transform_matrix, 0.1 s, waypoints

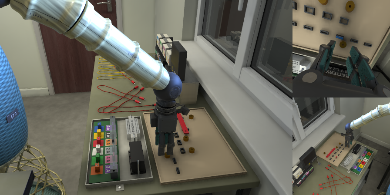R 756 9 61, 0 0 -100, 31 -95 0, 40. Base. Camera 804 -604 620, -15 84 -51, 98 18 0
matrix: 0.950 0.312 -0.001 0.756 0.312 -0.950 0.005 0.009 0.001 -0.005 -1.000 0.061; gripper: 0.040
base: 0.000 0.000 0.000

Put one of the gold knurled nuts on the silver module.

matrix: 0.949 0.316 -0.002 0.756 0.316 -0.949 0.004 0.008 0.000 -0.004 -1.000 0.031; gripper: 0.029
base: 0.001 0.000 0.000
